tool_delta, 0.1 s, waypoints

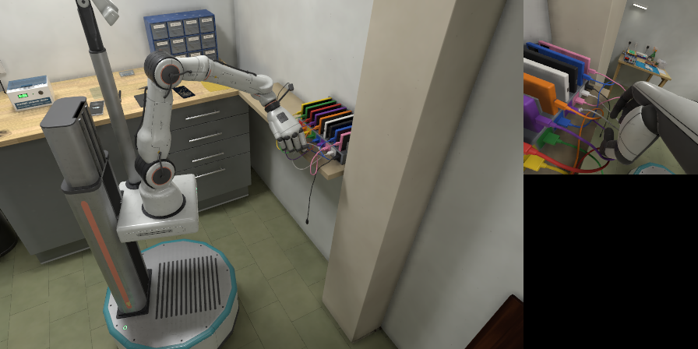R 147 798 1193, 32 95 7, 40 -7 -92, 12, tips 24 43 155, 25 91 157, 9 62 105, -14 57 94, -31 56 84. Base. Camera 1728, -1 61 79, 100 1 0

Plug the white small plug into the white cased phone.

R499500500500498500499t500503500i500497500m500502499l500500500 B500500500
